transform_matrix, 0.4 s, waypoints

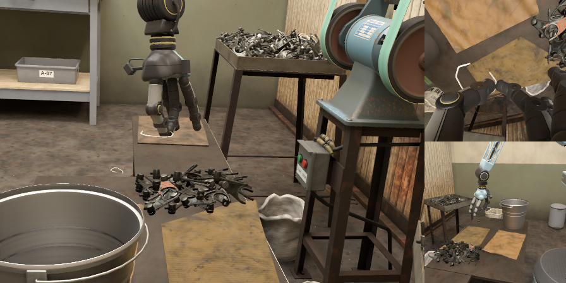R 745 6 712, 8 -22 -97, 57 81 -14, 0, tips 0 -12 175, 30 97 176, 0 10 178, -30 97 176. Camera 638 -1160 1071, 17 93 -31, 98 -16 8
matrix: -0.821 0.566 0.078 0.745 0.540 0.813 -0.217 0.006 -0.186 -0.136 -0.973 0.712; gripper: 0.000; thumb: 0.000 -0.012 0.175; index: 0.030 0.097 0.176; middle: 0.000 0.010 0.178; ring: -0.030 0.097 0.176

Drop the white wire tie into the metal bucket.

matrix: -0.675 0.738 -0.022 0.683 0.734 0.667 -0.129 -0.126 -0.081 -0.103 -0.991 0.739; thumb: 0.000 -0.002 0.171; middle: 0.000 -0.006 0.170
